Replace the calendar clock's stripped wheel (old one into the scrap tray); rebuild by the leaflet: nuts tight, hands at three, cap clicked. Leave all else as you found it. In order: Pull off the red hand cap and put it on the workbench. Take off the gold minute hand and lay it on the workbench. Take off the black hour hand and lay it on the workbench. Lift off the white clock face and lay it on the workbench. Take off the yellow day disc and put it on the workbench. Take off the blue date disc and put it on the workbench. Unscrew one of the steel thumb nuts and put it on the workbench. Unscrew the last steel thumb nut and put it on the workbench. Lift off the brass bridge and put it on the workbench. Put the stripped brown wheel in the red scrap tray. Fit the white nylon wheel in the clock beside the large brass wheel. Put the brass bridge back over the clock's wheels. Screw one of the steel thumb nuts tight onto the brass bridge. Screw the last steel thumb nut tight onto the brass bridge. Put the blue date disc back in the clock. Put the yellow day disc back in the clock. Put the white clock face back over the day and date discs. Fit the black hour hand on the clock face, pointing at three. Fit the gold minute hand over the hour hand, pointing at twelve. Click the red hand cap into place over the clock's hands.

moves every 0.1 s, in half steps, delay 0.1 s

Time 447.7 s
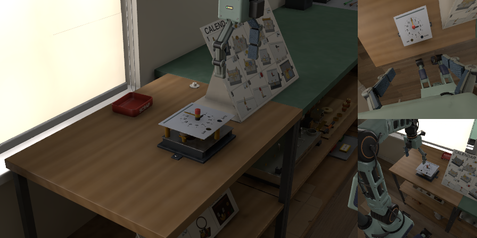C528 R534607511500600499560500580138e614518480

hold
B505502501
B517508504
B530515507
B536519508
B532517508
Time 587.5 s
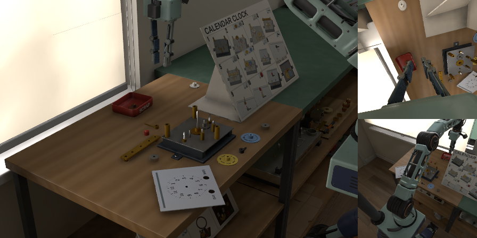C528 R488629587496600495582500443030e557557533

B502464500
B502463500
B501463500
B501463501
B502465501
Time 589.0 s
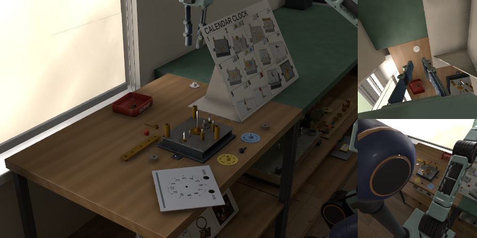C528 R513629626496600494582500443030e583557573

hold
hold
hold
R502490501
R503484503
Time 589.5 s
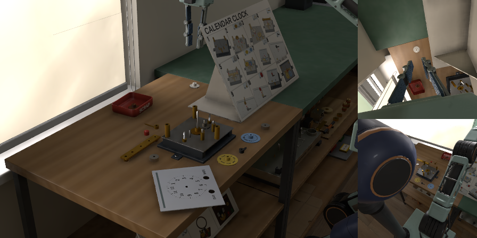C528 R513629626496600494582500443030e584557574

R503498505500502500500
R503522505
R501550506
R501568504
R500576502
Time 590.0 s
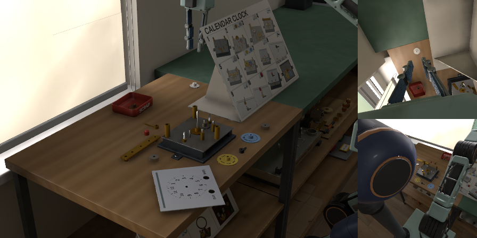C528 R514634628496600494582500443030e584557574

R500576500
R498574500
R498570500
R500556500
R500538500
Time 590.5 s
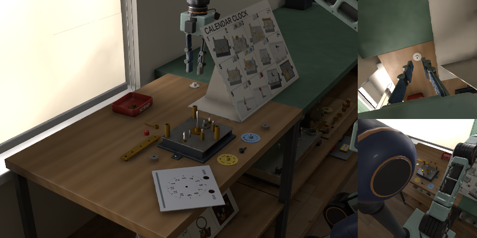C528 R514655628496600494582500442030e581562576

R500520500
R500506500
hold
hold
hold
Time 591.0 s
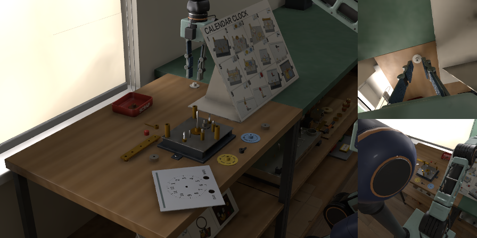C528 R514658628496600495582500442030e580563576

R500510500
R500522500
R500528500
R500524500500500500470
R500514500
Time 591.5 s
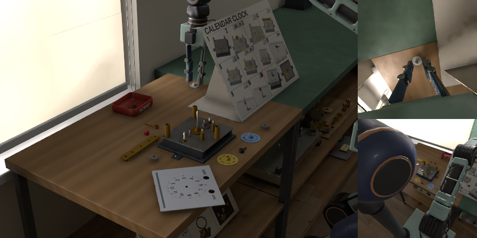C528 R514663628496600495582500442030e579565576

hold
hold
hold
R500500500
hold
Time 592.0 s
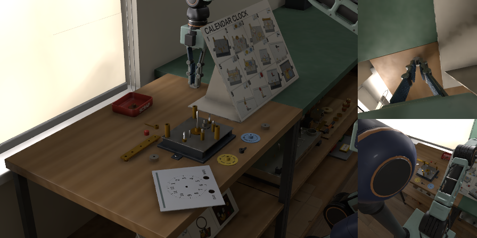C528 R514664627496600495582500442013e579565576

hold
R500488500
R500472500
R500452500
R500436500
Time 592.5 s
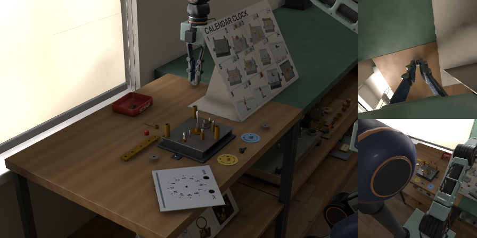C528 R514660627496600495582500442013e580564576

R502416500
R502406500
R500406500
R500416500
R500440498
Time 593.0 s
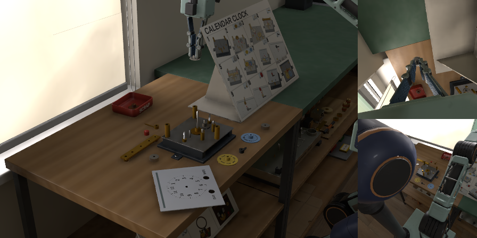C528 R514636628496600495582500443013e583558574

R500462500
R500482500
hold
hold
hold
B500501500
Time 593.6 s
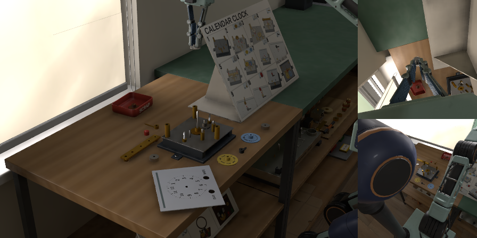C528 R514629627496600494582500443013e584557575

B500504500
B500509500
B499513500
B499517500
R500500500 B499521500
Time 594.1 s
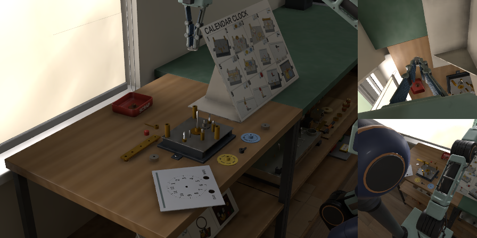C528 R511629624496600494582500443013e582557572

B499525500
B499528500
B499531500
B498533500
B498534500
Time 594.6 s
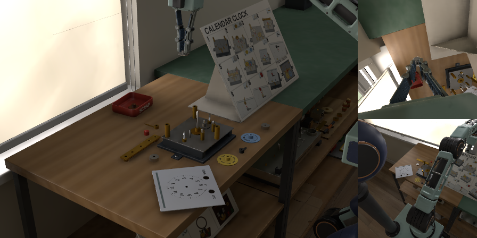C528 R503629611496600494582500443013e574557560

B498536500
B499537500
B499538500
B498537500
B498536500
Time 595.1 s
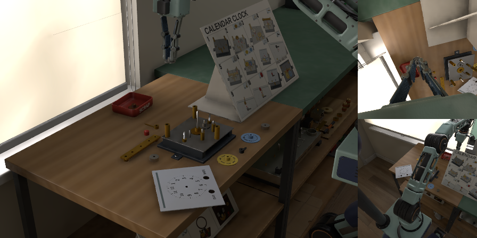C528 R492629594496600494582500443013e563557543

B498534500
B499533500
B499531500
B499528500
B499525500
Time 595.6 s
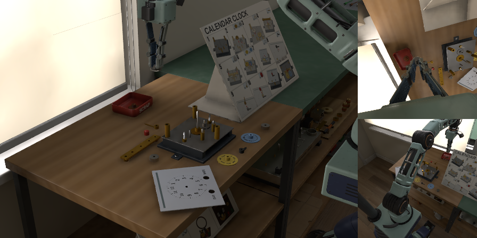C528 R482629579496600495582500443013e553557527

B499522499
B499517500
B499513500
B499509500
B500505500
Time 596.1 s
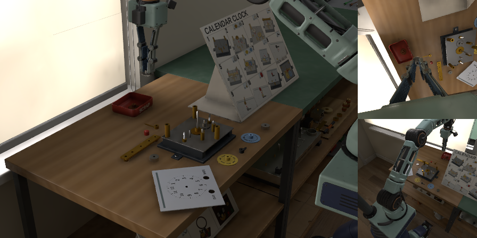C528 R477629571496600495582500443013e547557518

hold
hold
hold
hold
R500490500
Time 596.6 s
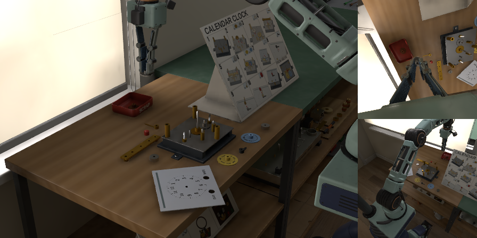C528 R476629570496600494582500443013e547557517

R501480498
R511478485
R521482468
R538486444
R553492422
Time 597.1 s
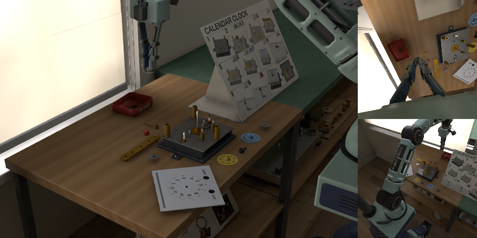C528 R480625565496600495582500442013e549551514

R564496407
R567498402
R569502399498502499500
R567506402
R559522412
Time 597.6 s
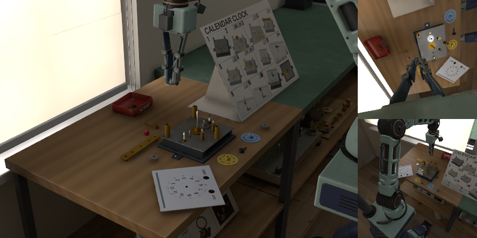C528 R497624539495600495581501442013e567530495

R548544427
R534572451
R518590473498500499500
R506586490
R501568498
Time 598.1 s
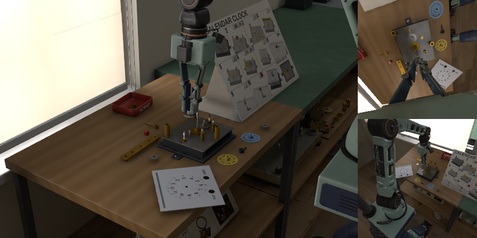C528 R507641525496600494581500442013e575525489

R500540500
R500518500
R500506500
hold
hold
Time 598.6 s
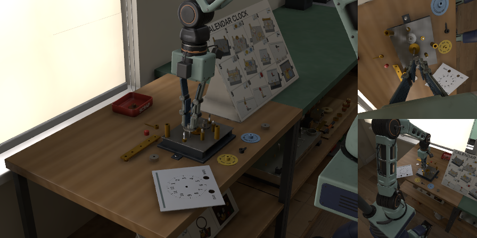C528 R507649525496600494581500442013e570527491

hold
R500504500
R500510500
R500514500
R500512500
R500506500
hold
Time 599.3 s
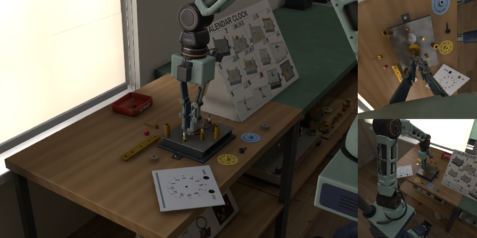C528 R507651525496600494581500442013e569528491

R500500500
hold
R500502500
R500510500
R500518500
R500520500
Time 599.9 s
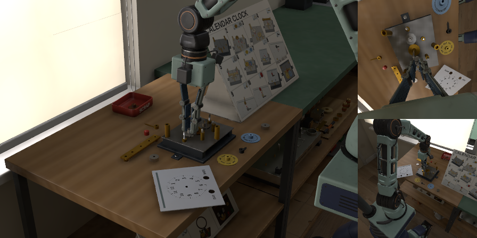C528 R507653525496600494581500442013e568528491

R500516500
R500510500
hold
hold
R500504500500498500511
hold
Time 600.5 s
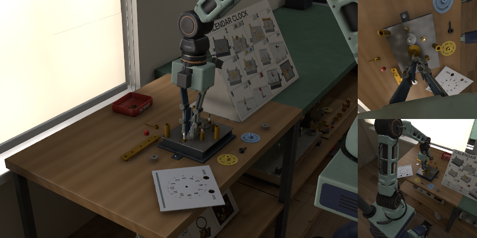C528 R507656525496600494581500442013e567529492

hold
hold
hold
hold
R500486500
R500470500500500500510
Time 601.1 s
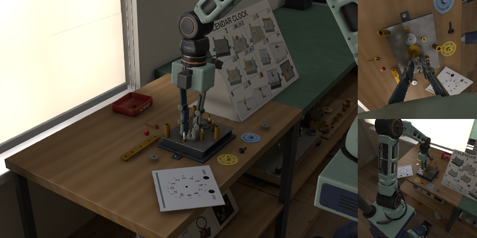C528 R507656525496600494582500442024e567529492

R498450500
R494442499
R475454498
R450476496503500497500
R418492493505500495500
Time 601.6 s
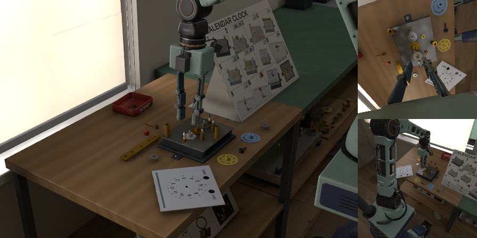C528 R505644525496600494582500442034e571527490

R395498490505500497500
R395502492505502497500
R408504493505502497500
R433518493504500499500
R460536497
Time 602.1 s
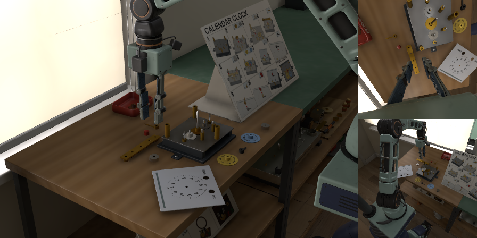C528 R480643523501600499581499442034e553538489

R484552500
R496562501
R500554500
R500536500
R500516500
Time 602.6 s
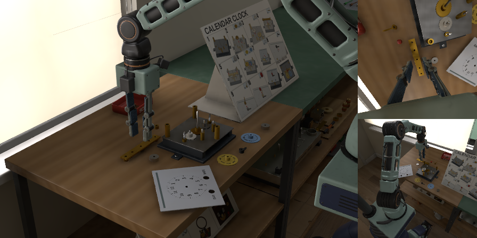C528 R474657522500600499581499442034e545545491

R500504500
hold
hold
hold
R500512500
R500524500
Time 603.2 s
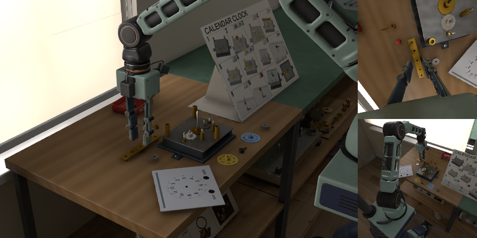C528 R474659522500600499581500442034e545546491

R500528500
R500524500500500500466
R500514500
hold
hold
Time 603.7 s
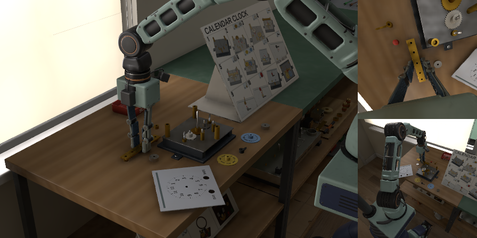C528 R474665522500600499581499442022e543548491

hold
hold
hold
hold
R500490500
R500476500
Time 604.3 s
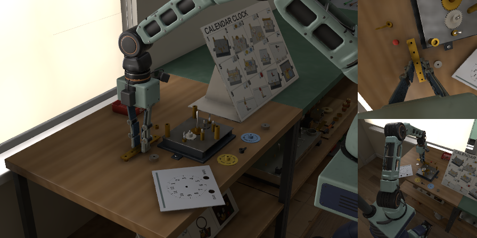C528 R474665522500600499581500442021e543548491

R500448500
R502418500
R504398499
R509396502
R529420508
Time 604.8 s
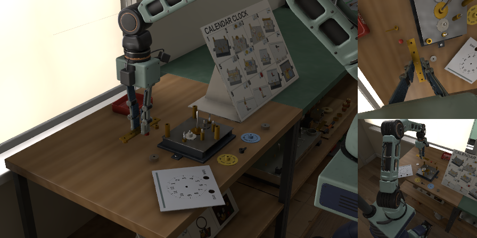C528 R475648522500600500581500442021e549542490

R555450514
R588478522
R612494529
R621500533
R612502529501500498500
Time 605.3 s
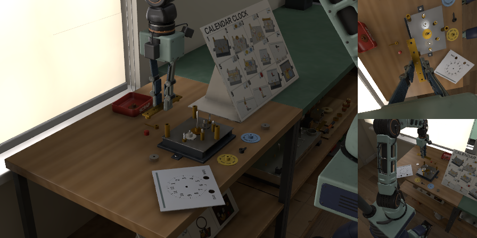C528 R493636527499600500581500442021e564530489

R583516519
R552530512
R525526509500500498500
R507516503
R500506500
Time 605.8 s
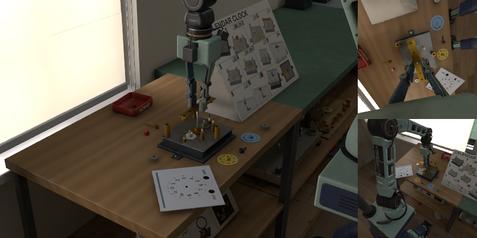C528 R512640532500600500581500442021e575525489

hold
hold
hold
R500504498
R500510498
R498512500
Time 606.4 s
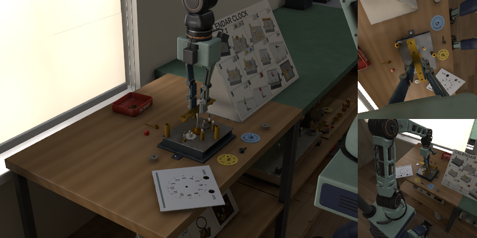C528 R512641532500600500581500442021e574525489

R498510500
R500506500499500502500
hold
hold
hold
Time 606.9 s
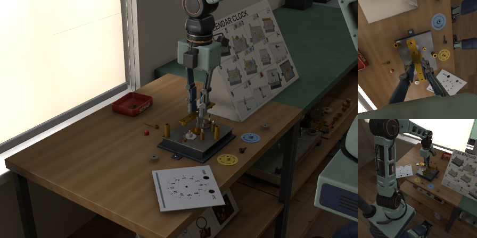C528 R512644532499600499581500442021e573526490

R500514500
R500530500
R500534500
R500526500
R502512500
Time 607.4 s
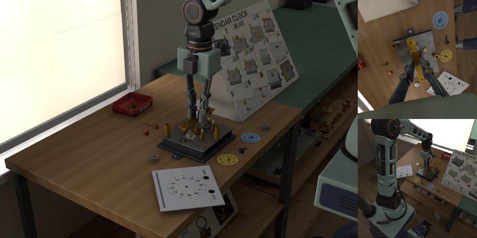C528 R512649532499600499581500442021e571527491

hold
hold
R500510500
R500520500
R500520500
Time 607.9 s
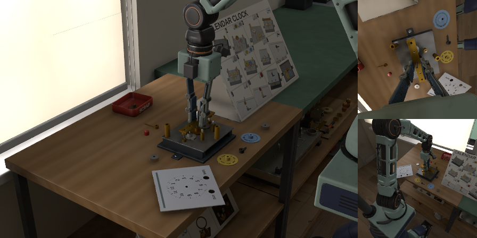C528 R512651532499600500581501442021e570528491

R500514500
R500508500
hold
hold
R500504498500500500513
hold
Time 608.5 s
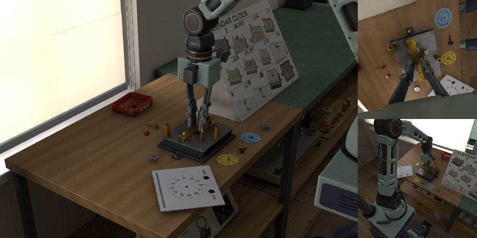C528 R512654532499600500581501442021e568529492

hold
hold
hold
hold
R500486500
R500468500
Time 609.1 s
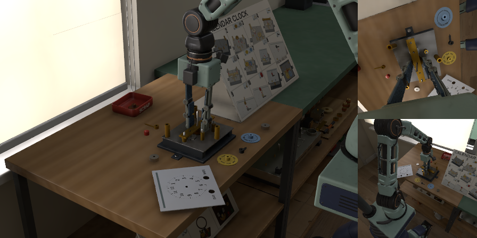C528 R512655532499600500581501442034e568529492

R500438500
R500418500
R495422495
R485440489500496498500
R478462485500472498500
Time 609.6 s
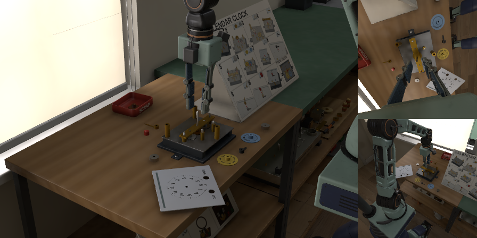C528 R512639531498600500581501442034e576524488

R473482480501444498500
R457494467501420498500
R442498454500404500500
R435500450500396500500
R437502449500392500500
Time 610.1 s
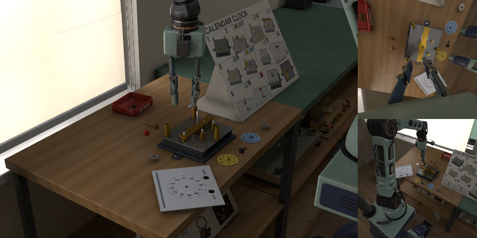C528 R502633524500600500600500496034e573525488

R442510454502394500500
R452516462500402500500
R462524470500428500500
R472534478500458500500
R479550482500482500500
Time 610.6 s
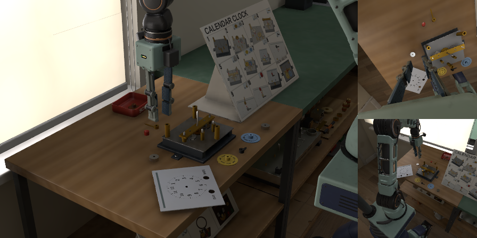C528 R487637512500600500565499576034e565530490

R483564488
R490570494
R498570499500500502500
R500558500
R500536500
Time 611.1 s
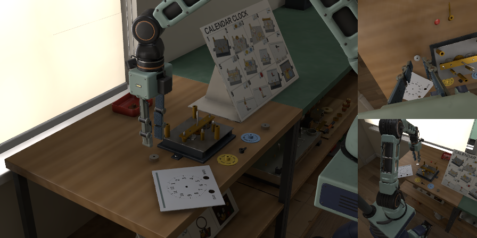C528 R484654509501600500558499581034e556536492

R502518500
hold
hold
hold
hold
R498512500
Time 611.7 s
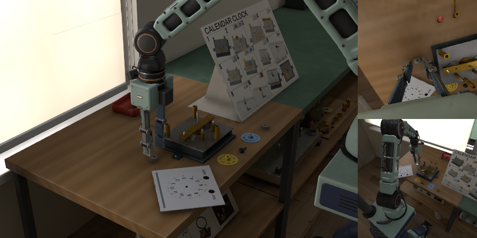C528 R484659509500600501558499581034e554538492

R498522500498498500500
R500526500
R502524500500500500466
R500514500
R500504500
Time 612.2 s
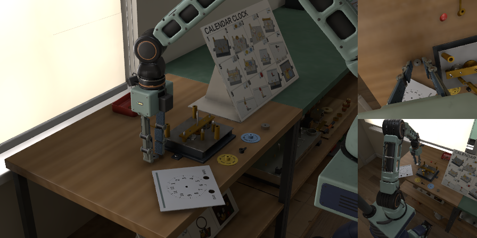C528 R484664509500600500558500582034e552540493

hold
hold
hold
hold
hold
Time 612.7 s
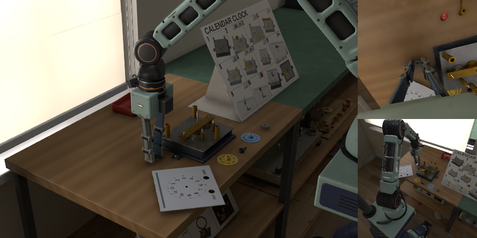C528 R484664509500600500558500582022e552540493

R500490500
R500476500
R502452501
R505434503
R509434504500496500500
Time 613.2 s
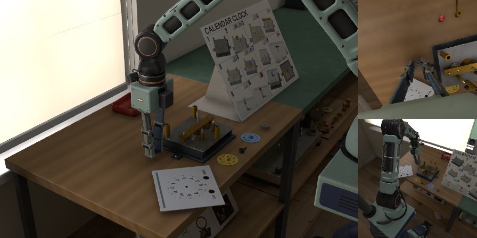C528 R484659509500600500558500582022e554537492

R514448507500486500500
R514468509500454498500
R512482507500422498500
R512488505501406498500
R514490507502400500500
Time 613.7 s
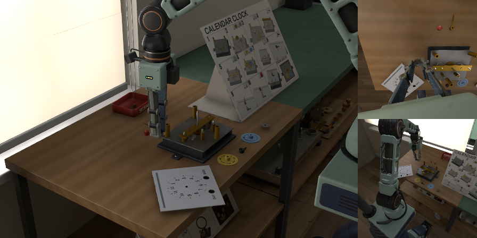C528 R487647511500600500527500596022e562532494

R514492509500398500500
R516494508500398498500
R516494508501396498500
R516496508501398498500
R519498510500398498500
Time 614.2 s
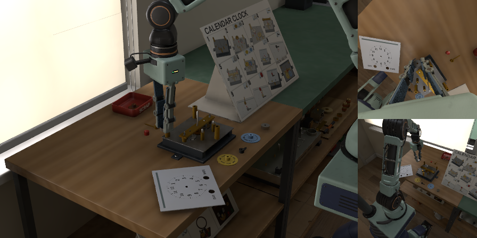C528 R491644513500600500436500577022e567531499

R519498510500398498500
R519500510500398500500
R518502508500398500500
R516500508500398498500
R516500508501396498500
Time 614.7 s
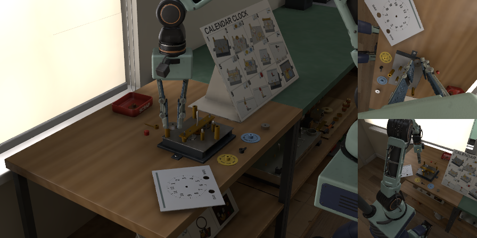C528 R496644516500600500400500490022e573530505

R514502507500398500500
R514502507500398500500
R512502507500402498500
R512504505500410498500
R514510507500442500500
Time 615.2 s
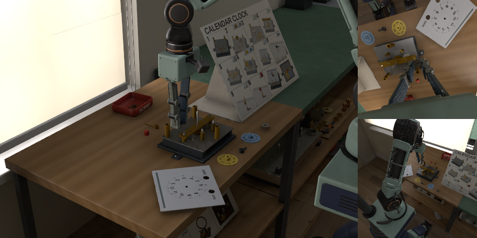C528 R500644518500600500452500412022e577531512

R519514510500474500500e515506521
R514514505500492500500e509508522
R505512503e502508518
Re498506511
R500502500
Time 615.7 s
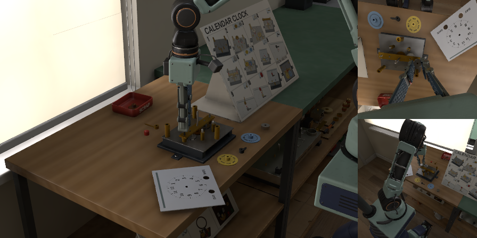C528 R503647519500600500478500402022e580533518

hold
hold
R500506500500498500500
R500512500
R500514500
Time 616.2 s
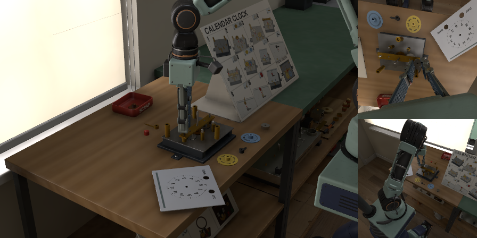C528 R503648519500600500479500402022e579533518

R500514500
hold
hold
R500504500500534500500
R500504500500572502500
